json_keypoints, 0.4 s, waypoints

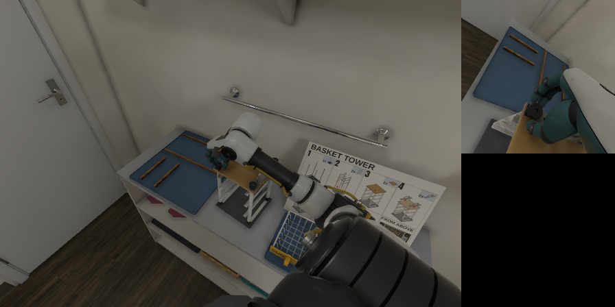R 456 -383 252, -1 -1 -100, 99 10 -1, 27, tips 12 26 124, 24 68 125, 6 68 126, -10 42 57, -22 41 51. Base. Head -43 43. Camera 50 -62 786, 53 -50 -68, -68 -73 0
{"arm": {"points": [457.1, -381.2, 371.6, 433.2, -385.0, 251.8, 479.7, -380.1, 251.5], "thumb": [12.4, 26.0, 124.3], "index": [23.7, 67.7, 125.2], "middle": [6.3, 67.6, 125.6], "ring": [-10.0, 42.1, 57.1], "little": [-21.9, 41.1, 51.2]}, "base": [0.0, 0.0, 0.000], "head": [-0.751, 0.750]}

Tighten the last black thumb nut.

{"arm": {"points": [456.8, -381.3, 371.6, 441.6, -400.9, 251.6, 472.3, -362.6, 251.5], "thumb": [14.9, 24.5, 124.3], "index": [23.7, 68.6, 125.2], "middle": [6.2, 68.7, 125.6], "ring": [-10.0, 40.6, 64.0], "little": [-21.1, 38.9, 58.5]}, "base": [-0.2, -0.1, 0.000], "head": [-0.749, 0.748]}
